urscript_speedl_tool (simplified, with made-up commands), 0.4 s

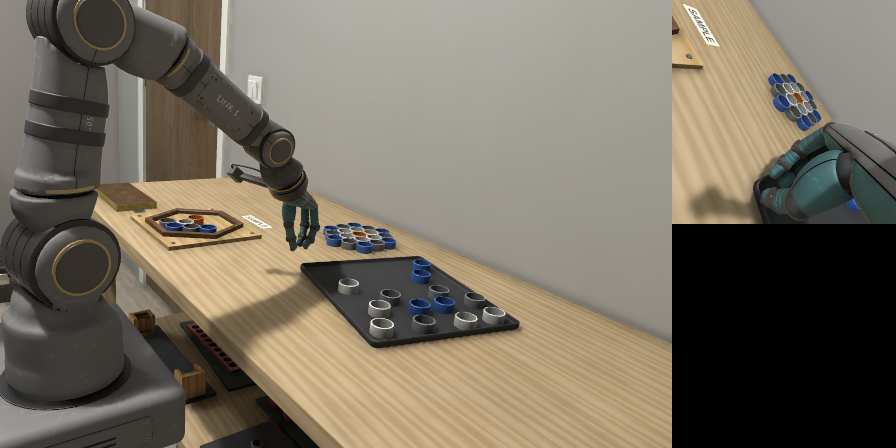R -37 318 935, 1 100 1, 58 -1 82, 11, tips 13 28 105, 18 51 105, 4 51 105. Base. Camera 374, 3 28 96, 100 -10 0

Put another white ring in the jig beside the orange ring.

speedl(in_tool([-0.199, 0.019, 0.023, 0.03, -0.01, 0.40]), a=5)
rq_move(221)
set_thumb([0.000, 0.000, 0.000])
set_index([0.000, 0.000, 0.000])
set_middle([0.000, 0.000, 0.000])
set_base([0.000, 0.000, 0.000])
